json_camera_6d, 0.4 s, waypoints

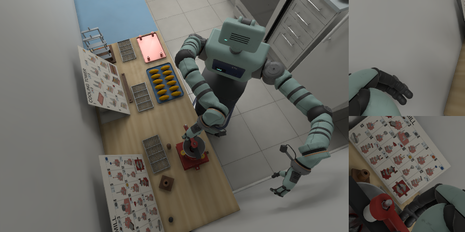R 80 99 828, -1 36 93, -91 38 -15, 17, tips 14 25 104, 17 55 105, 4 55 105. L 413 279 726, -23 43 87, 30 -82 48, 42, tips 13 -12 104, 18 -66 105, 3 -67 106. Base. Camera 1047, -3 -39 -92
{"right": {"position": [0.080, 0.099, 0.828], "rotation": [0.413, 0.852, -0.322, -0.911, 0.383, -0.155], "gripper": 0.017, "thumb": [0.014, 0.025, 0.104], "index": [0.017, 0.055, 0.105], "middle": [0.004, 0.055, 0.105]}, "left": {"position": [0.413, 0.279, 0.726], "rotation": [-0.926, -0.371, -0.066, 0.295, -0.823, 0.485], "gripper": 0.042, "thumb": [0.013, -0.012, 0.104], "index": [0.018, -0.066, 0.105], "middle": [0.003, -0.067, 0.106]}, "base": [0.000, 0.000, 0.000]}

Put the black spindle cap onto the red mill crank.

{"right": {"position": [0.073, 0.078, 0.794], "rotation": [0.435, 0.837, -0.333, -0.901, 0.401, -0.168], "gripper": 0.031, "thumb": [0.013, 0.017, 0.104], "index": [0.017, 0.061, 0.105], "middle": [0.004, 0.061, 0.105]}, "left": {"position": [0.394, 0.309, 0.786], "rotation": [-0.990, -0.137, -0.029, 0.109, -0.885, 0.452], "gripper": 0.042, "thumb": [0.013, -0.012, 0.104], "index": [0.018, -0.066, 0.105], "middle": [0.004, -0.067, 0.105]}, "base": [0.000, 0.000, 0.000]}
